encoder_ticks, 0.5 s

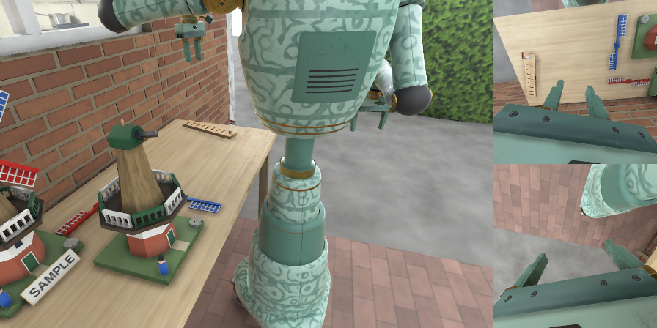R joints -37 -1 18 133 150 119 126, 134 -319 959, -1 0 -100, 0 100 0, 110. L joints 46 72 -43 127 128 -126 139, 330 338 1206, -1 -1 -100, -72 69 0, 42. Torso joints 547. Base. Camera -809 296 1402, 85 -12 -51, -14 -99 -1
1627,2042,2251,3560,3752,3408,3480,110,2577,2868,1564,3491,3500,615,3633,42,547,0,0,2048

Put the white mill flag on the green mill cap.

1625,2040,2251,3561,3753,3405,3480,110,2575,2871,1566,3494,3499,618,3631,42,547,76,-34,1997
